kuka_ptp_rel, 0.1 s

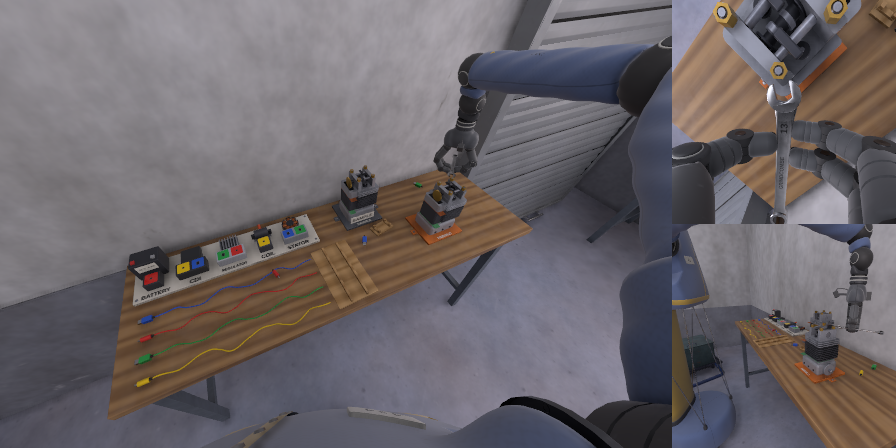R joints 102 38 -122 62 -77 16 51, 930 -518 199, -4 -7 -100, 47 88 -8, 9, tips 0 -17 158, 15 15 160, -15 15 160. Torso joints 761. Base. Head -4 47. Camera 138 -12 795, 67 -4 -74, -6 -100 0

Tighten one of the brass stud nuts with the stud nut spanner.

PTP_REL {A1 0.05, A2 0.21, A3 0.06, A4 0.38, A5 -0.01, A6 -0.15, A7 0.15}
GRIP(0.0)
